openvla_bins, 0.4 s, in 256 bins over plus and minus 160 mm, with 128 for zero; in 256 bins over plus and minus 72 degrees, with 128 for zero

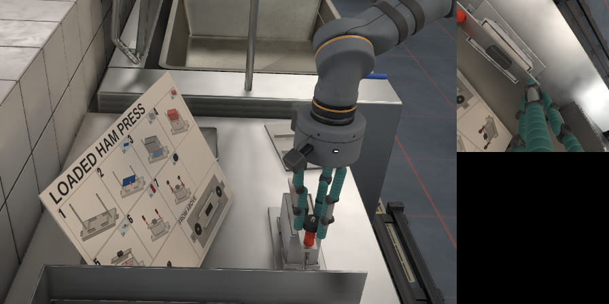R 140 116 879, -6 85 52, 100 4 5, 30. Base. Camera 706, 5 -84 -54

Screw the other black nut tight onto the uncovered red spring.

128 128 128 128 129 129 92 128 128 128
